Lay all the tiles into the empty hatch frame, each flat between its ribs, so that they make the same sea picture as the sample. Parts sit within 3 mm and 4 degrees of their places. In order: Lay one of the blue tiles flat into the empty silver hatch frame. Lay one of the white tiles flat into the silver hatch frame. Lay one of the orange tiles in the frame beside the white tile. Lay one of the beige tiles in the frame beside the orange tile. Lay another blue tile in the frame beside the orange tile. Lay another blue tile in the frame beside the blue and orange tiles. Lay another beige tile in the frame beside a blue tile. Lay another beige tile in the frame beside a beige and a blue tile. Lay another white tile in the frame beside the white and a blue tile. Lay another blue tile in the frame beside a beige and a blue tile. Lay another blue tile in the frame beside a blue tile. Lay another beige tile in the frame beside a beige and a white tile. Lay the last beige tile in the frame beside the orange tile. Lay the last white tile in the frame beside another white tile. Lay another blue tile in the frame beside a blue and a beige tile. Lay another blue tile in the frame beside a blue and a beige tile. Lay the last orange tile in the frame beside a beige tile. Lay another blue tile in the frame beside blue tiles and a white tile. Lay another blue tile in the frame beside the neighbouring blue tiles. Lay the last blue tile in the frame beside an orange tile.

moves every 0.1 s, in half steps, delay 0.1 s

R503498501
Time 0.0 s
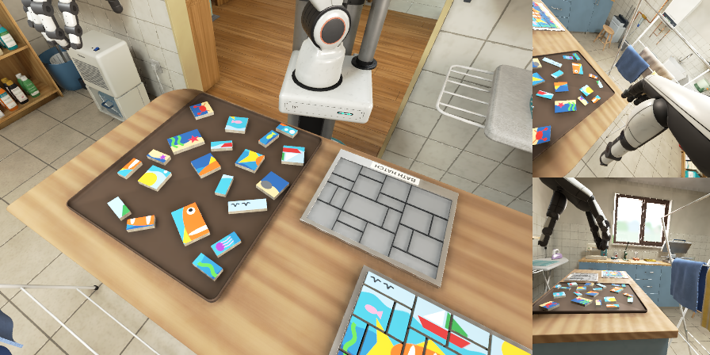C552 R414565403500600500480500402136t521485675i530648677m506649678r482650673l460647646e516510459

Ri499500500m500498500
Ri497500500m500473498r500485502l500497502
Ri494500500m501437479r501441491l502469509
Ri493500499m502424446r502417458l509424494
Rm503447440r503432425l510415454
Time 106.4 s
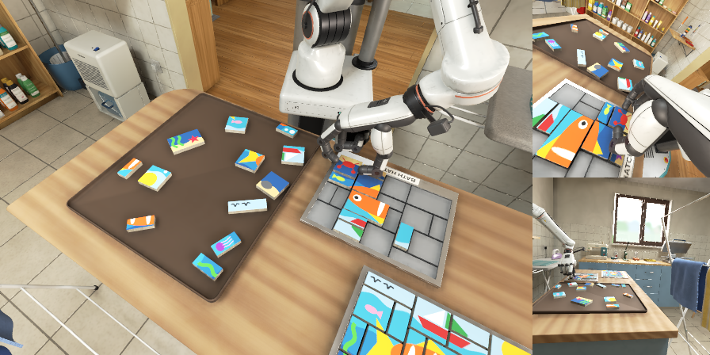C552 R549628356491598484414501551028t523532656i523599657m509564589r486561580l469560572e556510436

R498488501t500499502i499503502m500499503r500499502l500499502
Rt501500498m500499508r500498506
Rt502500498m500499508r500498505l501497507
Rm500500509r500498509l502496506
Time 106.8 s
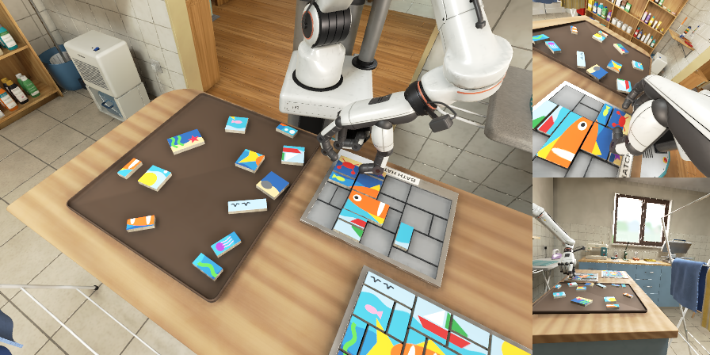C552 R549626356491598484414501551030t522531659i523602658m509563592r486559582l468559574e556510437

R496498502m500500508l501498507
R488490504500496500500m500499507r500499506l501500505
R478484509500492500500
R455482518500484500500r500500502l500500502
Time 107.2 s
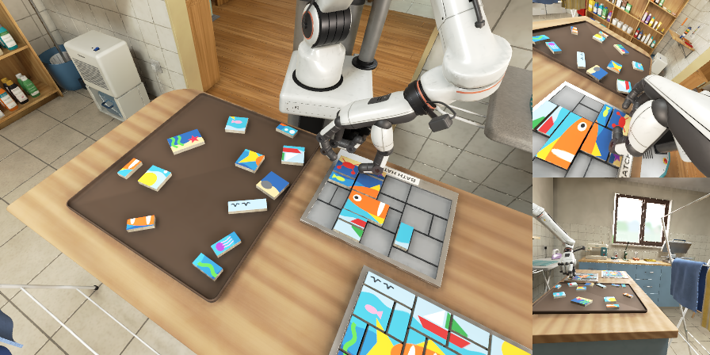C552 R548626357491598484413500550030t523531658i523603659m509562603r486557592l470556582e555510438

R431484524500476500500
R413488531500470500500l500500501
R402492536501466502500
R412500534501468502500
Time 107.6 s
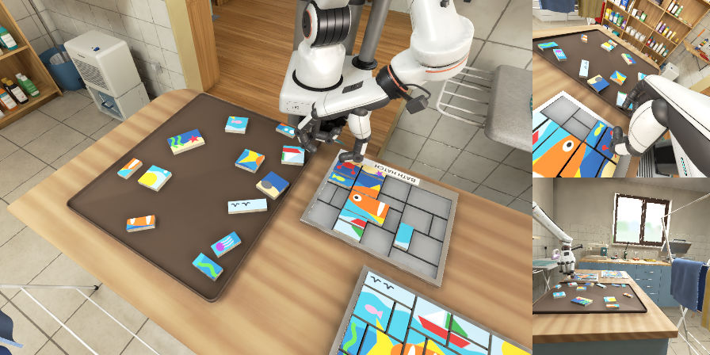C552 R534623361495598483406501534030t523531658i523603659m509561605r486557593l469556584e549506451

R429506527499474503500
R455512518499486503500
R476516510499494503500
R490516503
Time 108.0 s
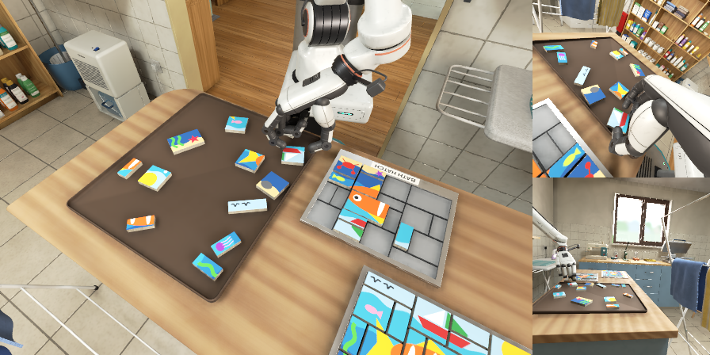C552 R519624367498598482401501515030t523531658i523603659m509561605r486557594l469556584e545504464

R496512502
R498506501501500502500
hold
hold
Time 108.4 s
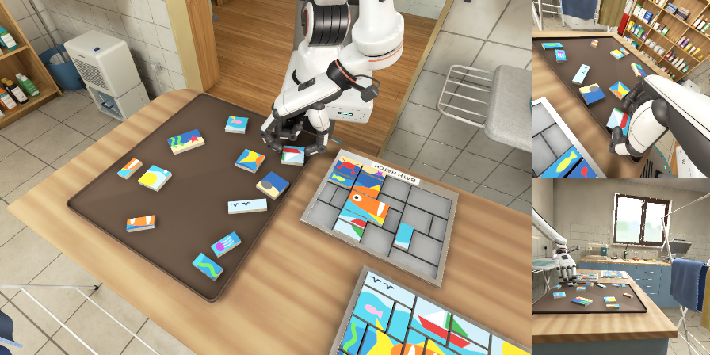C552 R518627367497598482401500514030t523531658i523603659m509561605r486557594l469556584e545504463

R502502499
R502506499
R500510500
R501512502
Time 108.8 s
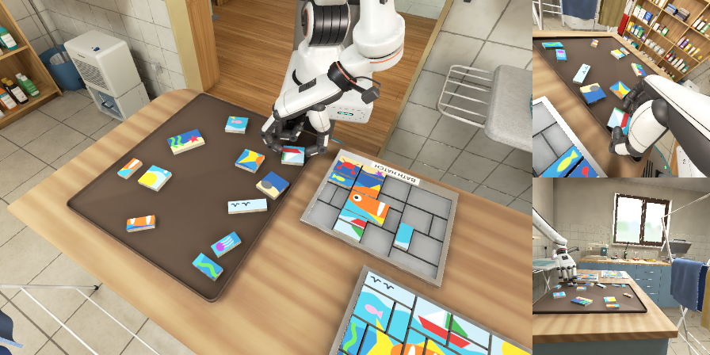C552 R518627367497598482401500514030t523531658i523603659m509561605r486557594l469556584e545504462

R501508502
R498504501
R496502500
R492502502t500499500
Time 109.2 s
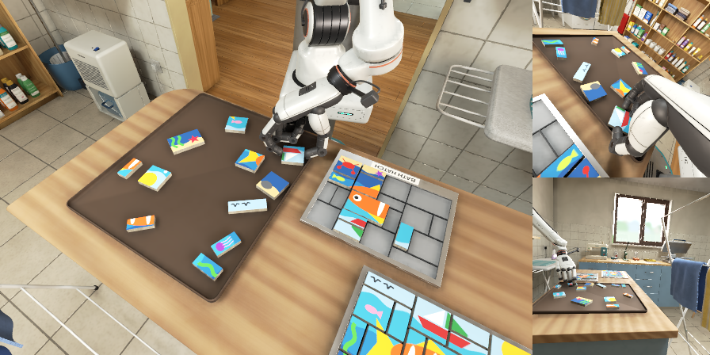C552 R518629367497598482401500514029t523531657i523603659m509561605r486557594l469556584e546505461

R487500502
R484500504
R486500503
R490500503
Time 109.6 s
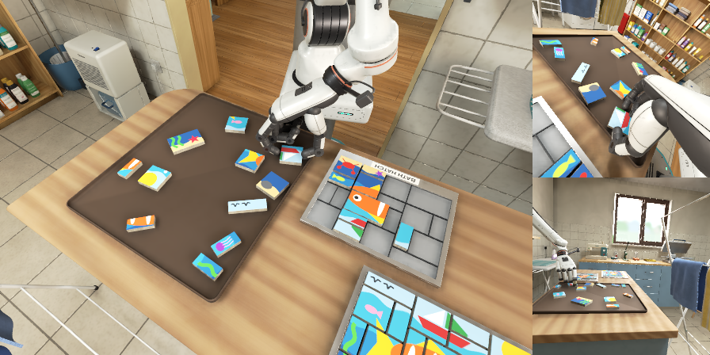C552 R516630367497598482401500514030t523530657i523603659m509561605r486557594l469556584e545505461

R496498502
R501496502
hold
R500498500
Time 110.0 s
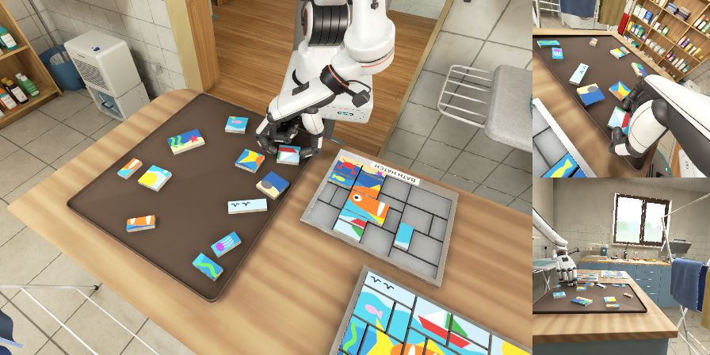C552 R515629368497598482401500514030t523530657i523603659m509561605r486557594l469556584e545504461

hold
hold
R500502500500502500500
R500504500
hold
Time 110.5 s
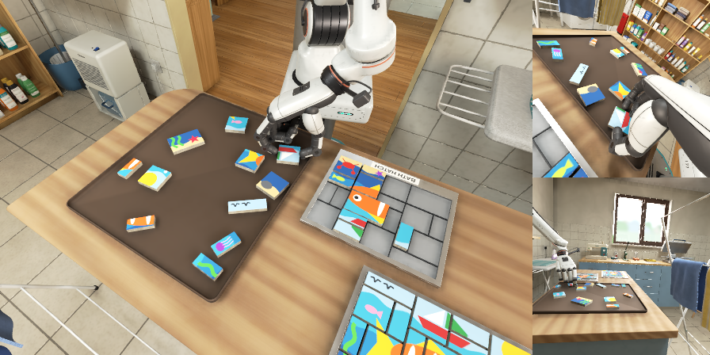C552 R515630367497598482401500515030t523530657i523603659m509561605r486557594l469556584e545505461

R499500503
R499500503t501503498i501497498
Rt501505498i501495498
Rt501505498
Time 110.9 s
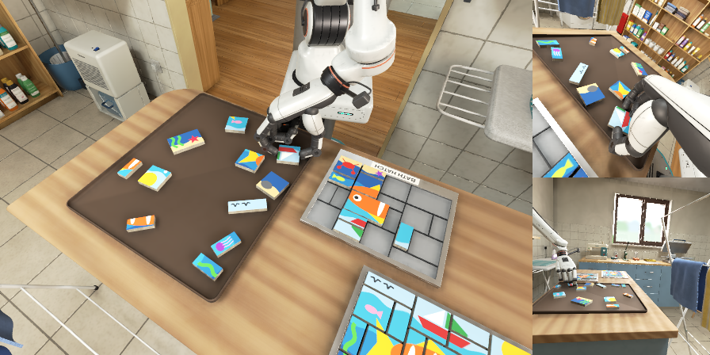C552 R515630368497598482401500515028t523532656i523601657m509561605r486557594l469556584e545505461

Rt499499500i500499499
Rt500503500i501495498m500500499r500500499l501500499
Rt500504500m500500496r500500496l501500497
Rt500505499i501494498m500500495l501500496
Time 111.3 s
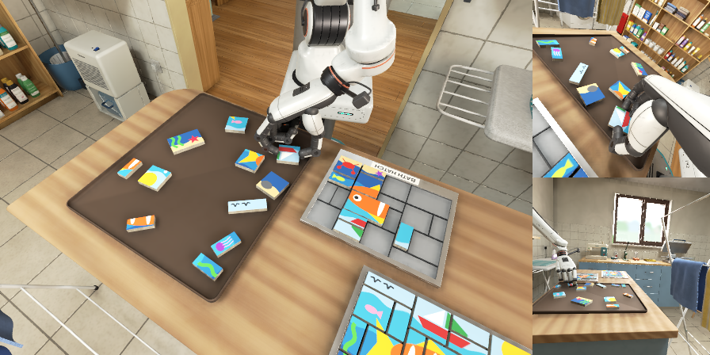C552 R515630368497598482401500515027t523532656i524599656m509562604r486557593l470556584e545505461

Rt500506499m500500495r500500496l500500496
Rt500506498i501493498m500500496r500501496l500501497
Rt500507498m500500496r500501496l500501497
hold
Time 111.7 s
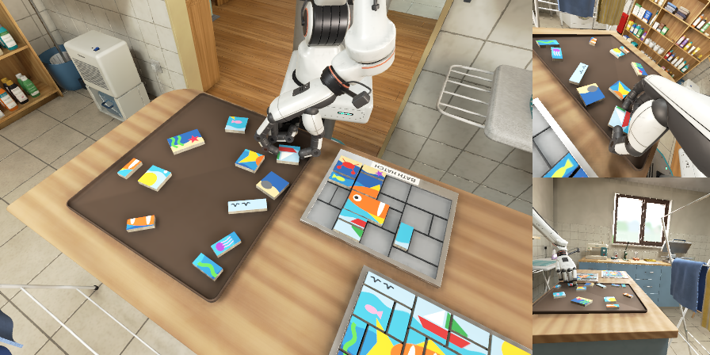C552 R515630368497598482401500515027t523532656i524599656m509562598r486557588l470556579e545505461

Rt500508498i501491497m500501497r499501497l500501497
Rt500509498m500501497
Rt501510497i502490497m500501497r499501497
R500502500
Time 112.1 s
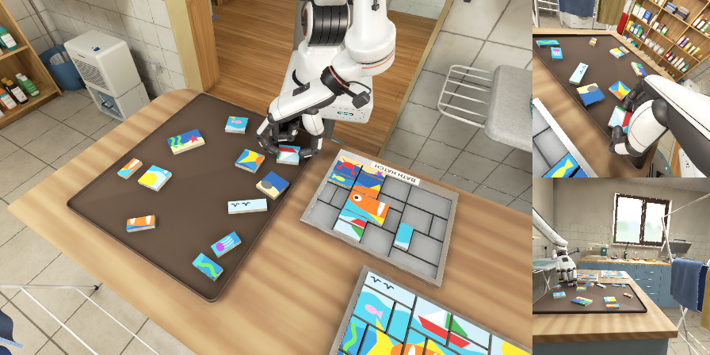C552 R515630368497598482401500515027t523532656i523599657m509563594r486559584l469558576e545505461

Rt501511497i502489496m500501498r500502498l501501498
hold
Rt501512496i501488495m500500498r500502498l500501498
hold
R500494500
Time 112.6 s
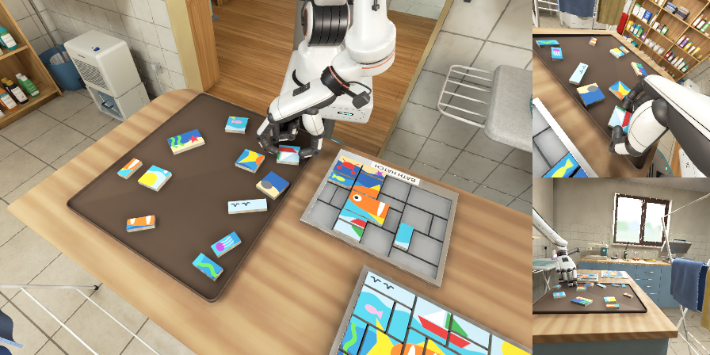C552 R515630368497598482401500515028t523532656i524599657m509564591r486561581l469559574e545505461

R500480500
R503468496500502500500i502488496m500501499r500500498
R508468489500504500500
R517472476500506500500
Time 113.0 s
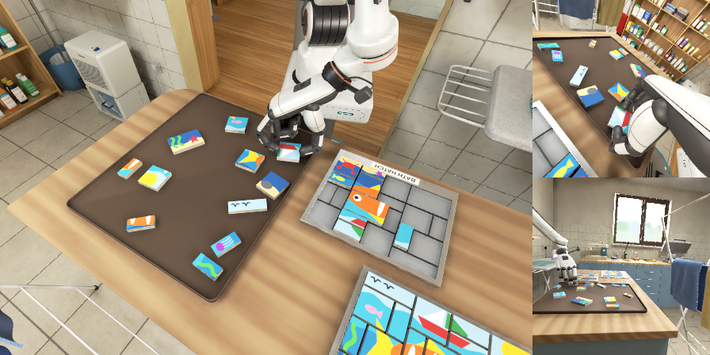C552 R515626367497598482401500515028t524532656i523599657m509564590r486561580l469559573e545504463

R528478459500508500500
R542486441500510500500
R557492422500514500500
R562496415499516498500
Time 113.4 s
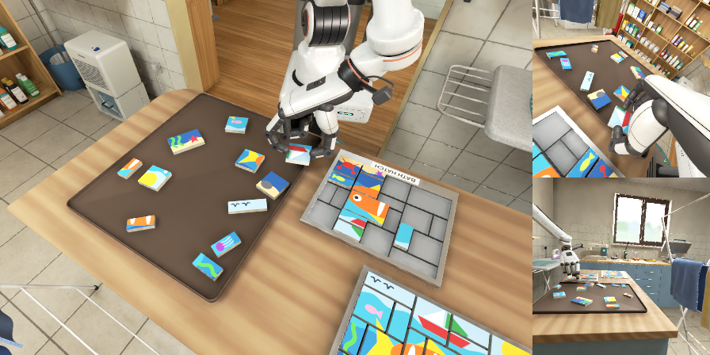C552 R522621358496598482402499522028t524532656i524599657m509564589r486561579l469559573e547505455

R565498411499516498500
R565500411499516498500
R564500409499516498500
R561500413499516498500
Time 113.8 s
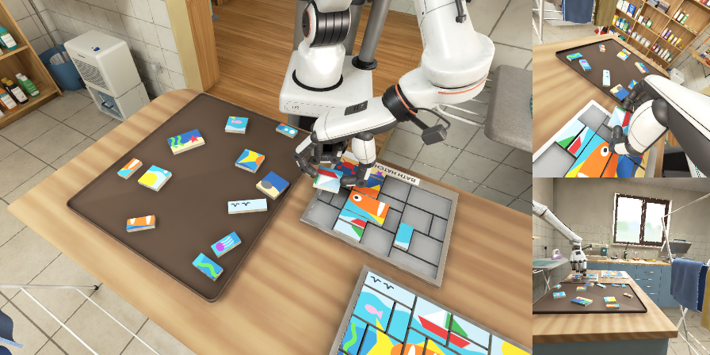C552 R536621339493598484406499535028t524532656i524599657m509564589r486561579l469559573e553512432

R563500412497516499500
R558504419497514499500
R550506430496512497500
R535508449496508497500
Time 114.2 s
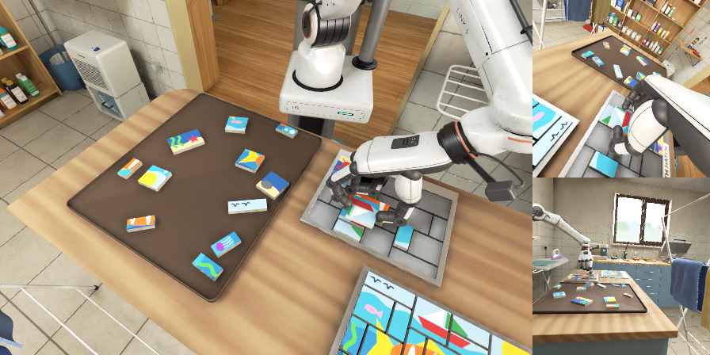C552 R550622320491598485412499547028t524532656i524599657m509564589r486561579l469559573e561525412

R519508470497504499500
R508508485497502499500
R502506495
R498504501
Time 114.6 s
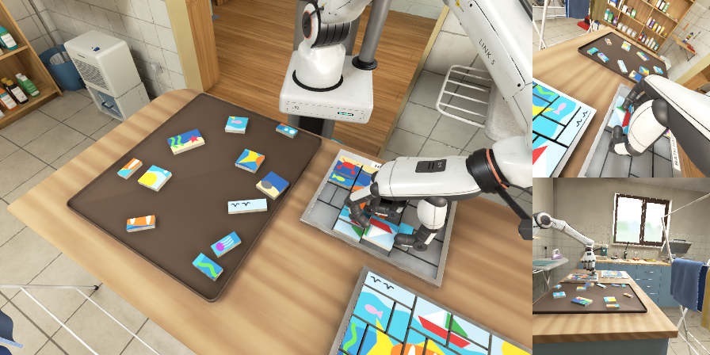C552 R556624311490598485414499551028t524532656i524599657m509564589r486561579l469559573e565533404

R497502504
R498500501
R498498501
hold
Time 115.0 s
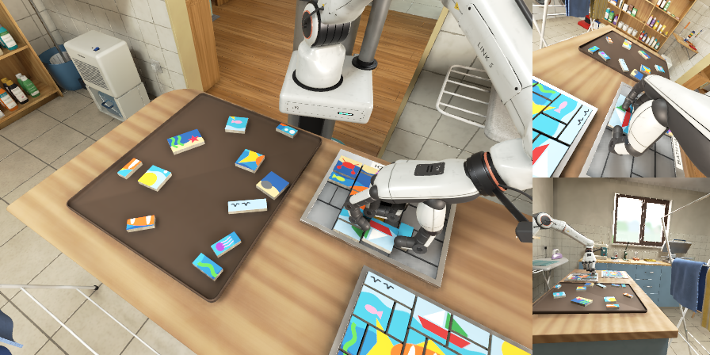C552 R556625311491598484414500551028t524532656i524599657m509564589r486561579l469559573e565533404

hold
hold
R499498503
hold
hold
R497496504
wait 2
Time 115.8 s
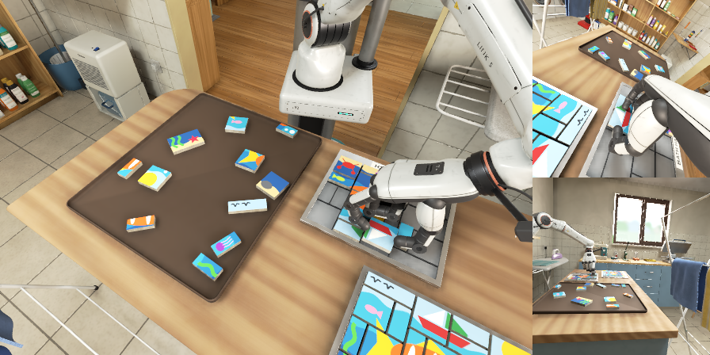C552 R556625311491598484414500551028t524532656i524599657m509564589r486561579l469559573e565533404

R499498503
hold
R499502503500498500500
R499506503500496500500
R499508503
R499506503
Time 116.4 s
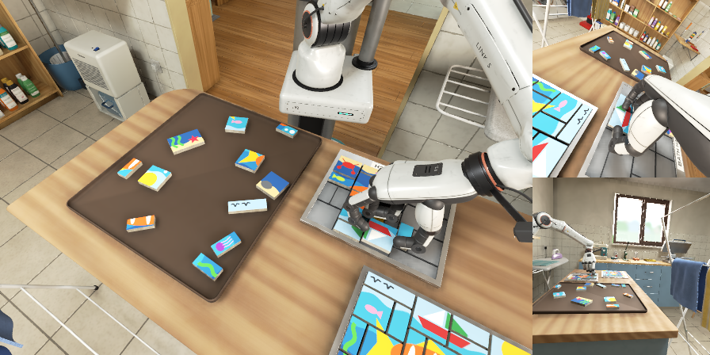C552 R556627311491598484413500549028t524532656i524599657m509564589r486561579l469559573e565533404

R499506503
R499506503
R499504503
R498502501
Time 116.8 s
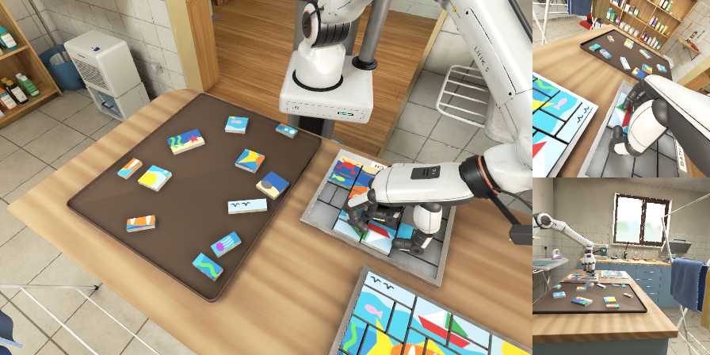C552 R556628311491598484413500550028t524532656i524599657m509564589r486561579l469559573e565533404

hold
hold
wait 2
R498500501499498498500t500510497i501491497
Rt500503499i500497499
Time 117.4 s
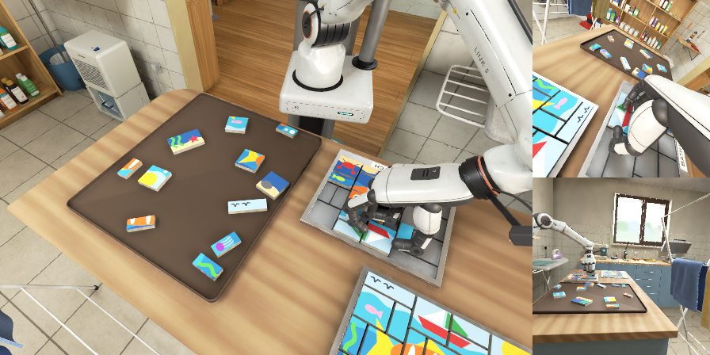C552 R556629311491598484413500550028t524532656i524599657m509564589r486561579l469559573e565534403

R497498504t500499501i500501500
R497490504t499499503i500502500
R498484501t499498503
R498486501t499499502i499503503m500499504r500499502l500499502
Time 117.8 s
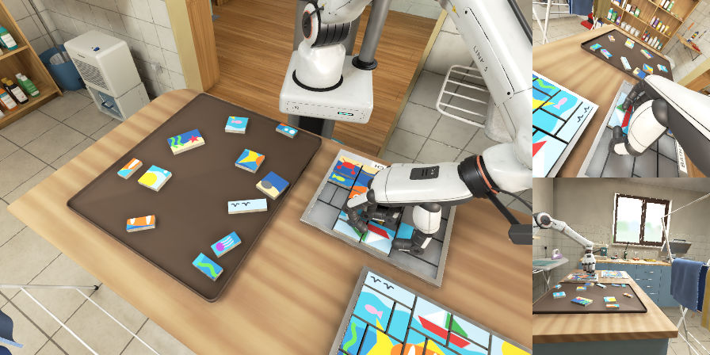C552 R556628311491598484413500549029t524531657i524600656m509564589r486561579l469559573e565533404

R499494503t500500498i499502502m500498509r500496505l500499504
Rt500501498m500497511r500497508l501498504
Rm500499510r500499505l502498508
R496496502500502500500r500500503l501498506
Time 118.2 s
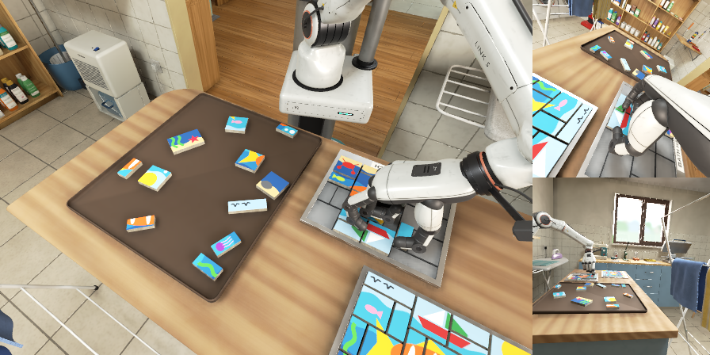C552 R556627311492598484413500549030t523531657i523603659m509562598r486557585l469558576e564532404

R492490506500506500500m499501504r500500503l500500504
R486486512500514500500t500499500l500500503
R472484521500528500500m500500501r500500503
R458486528500542500500r500500503
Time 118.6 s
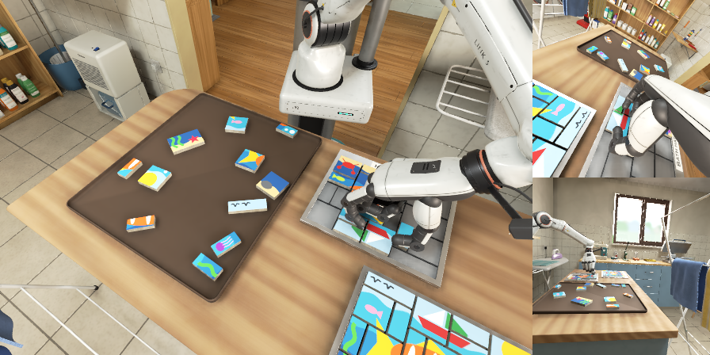C552 R555625312491598484415500553030t523531657i523603659m509562605r486557589l469556583e564532404

R444490535500554500500r500500503
R434492542502564499500
R431494546502568499500r500500502
R430496547502570499500r500500501
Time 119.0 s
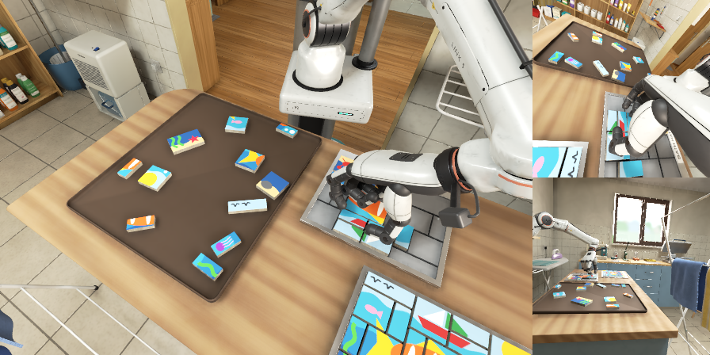C552 R543623320486598489442501582030t523530657i523603659m509562605r486557593l469556584e558534401

R428498548502570499500
R431498546502568499500
R430498547501568502500
R429500545500568500500
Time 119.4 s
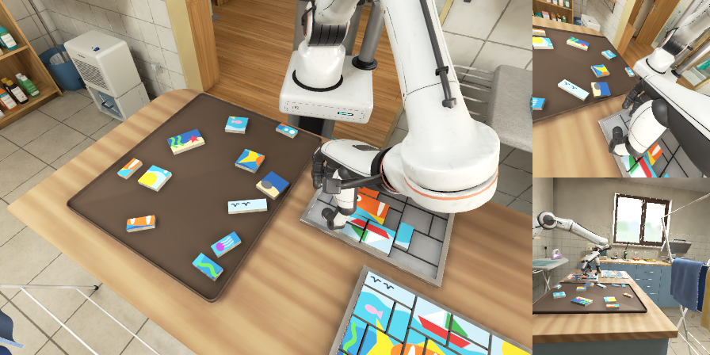C552 R528622330483598498492501600030t523530657i523603659m509562605r486557594l469556584e546535399

R428502548502568499500
R431504546502566499500
R439508540500558500500
R449510533500548500500
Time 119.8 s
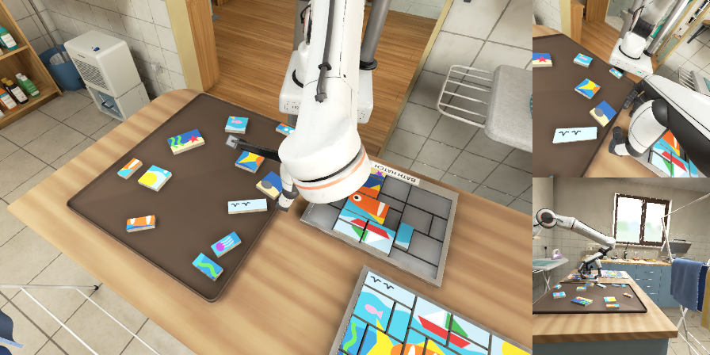C552 R513623340484598507542500591030t523530657i523603659m509562605r486557594l469556584e533534402

R467512523499532498500
R480512514499518498500
R490508507500508500500
R497506504
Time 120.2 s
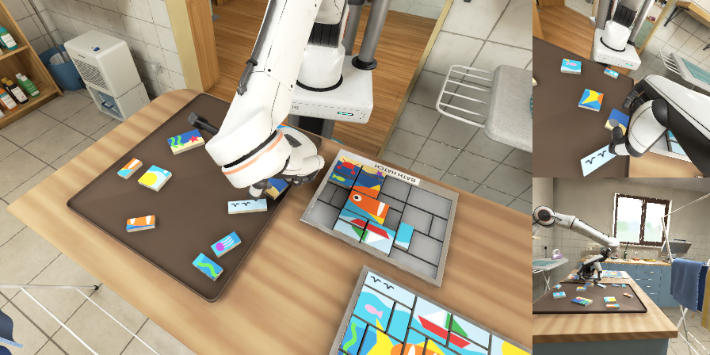C552 R505626346487599511565500576030t523530657i523603659m509562605r486557594l469556584e526533404

hold
hold
hold
hold
R501504502
